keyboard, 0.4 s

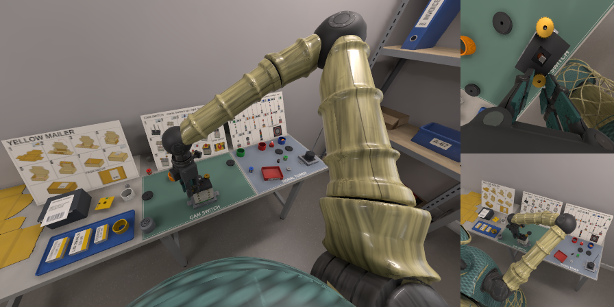R -156 504 362, 0 100 -1, 68 -1 -74, 23. Base. Camera 637, 0 66 75, 100 0 0

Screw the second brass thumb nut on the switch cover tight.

> a2 w8 e47 x5
